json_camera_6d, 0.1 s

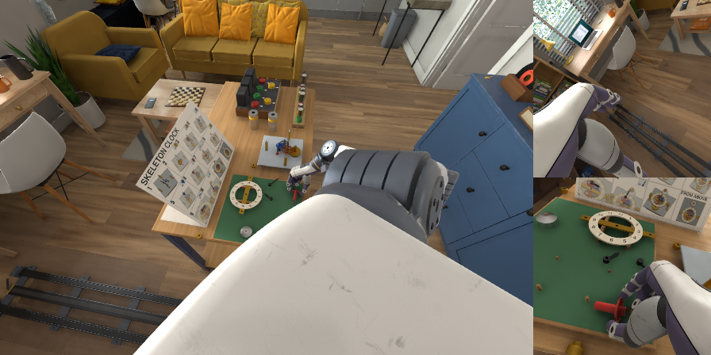R 122 57 861, -9 85 52, -95 -23 20, 18, tips 15 23 124, 15 69 126, 6 44 71, -10 40 63, -21 39 57. L -477 47 265, 0 57 82, 78 51 -36, 96, tips 15 12 123, 21 -106 124, 4 -106 125, -13 -107 122, -28 -104 102. Base. Head -52 55. Camera 767, 0 -57 -82
{"right": {"position": [0.122, 0.057, 0.861], "rotation": [-0.283, 0.476, -0.833, -0.955, -0.225, 0.196], "gripper": 0.018, "thumb": [0.015, 0.023, 0.124], "index": [0.015, 0.069, 0.126], "middle": [0.006, 0.044, 0.071], "ring": [-0.010, 0.040, 0.063], "little": [-0.021, 0.039, 0.057]}, "left": {"position": [-0.477, 0.047, 0.265], "rotation": [0.621, -0.642, 0.450, 0.784, 0.508, -0.357], "gripper": 0.096, "thumb": [0.015, 0.012, 0.123], "index": [0.021, -0.106, 0.124], "middle": [0.004, -0.106, 0.125], "ring": [-0.013, -0.107, 0.122], "little": [-0.028, -0.104, 0.102]}, "base": [0.000, 0.000, 0.000], "head": [-0.901, 0.959]}

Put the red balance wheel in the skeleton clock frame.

{"right": {"position": [0.122, 0.055, 0.858], "rotation": [-0.283, 0.476, -0.833, -0.955, -0.225, 0.196], "gripper": 0.004, "thumb": [0.015, 0.028, 0.124], "index": [0.015, 0.065, 0.125], "middle": [0.006, 0.043, 0.070], "ring": [-0.010, 0.041, 0.062], "little": [-0.021, 0.040, 0.056]}, "left": {"position": [-0.477, 0.047, 0.265], "rotation": [0.621, -0.642, 0.450, 0.784, 0.508, -0.357], "gripper": 0.096, "thumb": [0.015, 0.012, 0.123], "index": [0.021, -0.106, 0.124], "middle": [0.004, -0.106, 0.125], "ring": [-0.013, -0.107, 0.122], "little": [-0.028, -0.104, 0.102]}, "base": [0.000, 0.000, 0.000], "head": [-0.901, 0.959]}
